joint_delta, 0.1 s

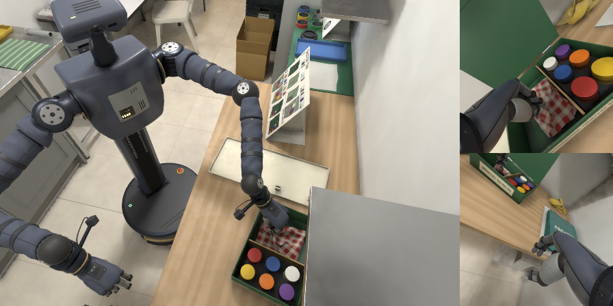R joints 44 73 -48 107 74 -53 6, 526 -343 135, 0 0 -100, 91 42 0, 36, tips 15 21 125, 24 72 126, 6 72 125, -10 40 66, -21 38 59. L joints 90 17 -118 62 60 -49 79, 727 134 79, 4 1 -100, -98 -21 -5, 0, tips 16 -51 121, 27 -49 125, 5 -39 121, -10 -43 56, -22 -42 51. Torso joints 703. Base. Camera 874 -206 1002, -44 40 -81, 67 74 0

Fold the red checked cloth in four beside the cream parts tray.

R498499499499498503500499t500500500i501501501r500500500l500501499 L498499499498500501500500t502482490i493512495m499504497r500500500l501500500 T502 B500500500
